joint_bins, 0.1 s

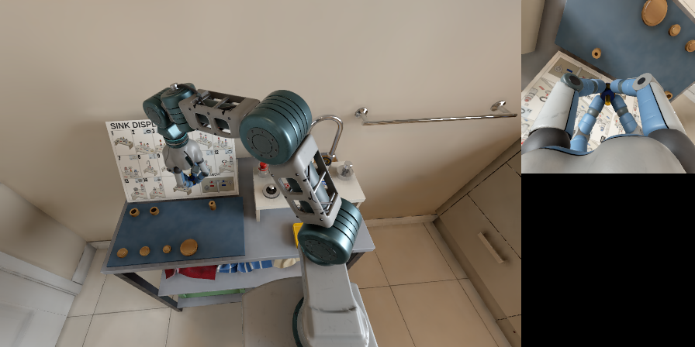R joints 5 -59 26 83 0 70 -22, 479 337 168, 1 1 -100, 24 97 1, 18, tips 0 -18 156, 18 0 156, 0 19 157, -20 0 157. Torso joints 575. Base. Head -5 50. Camera 16 156 723, 64 -6 -77, -9 -100 0

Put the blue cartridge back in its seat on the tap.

137 125 118 137 128 129 113 6 128 128 128 128 128 128 128 128 128 128 128 128 128 128 128 128 128 128
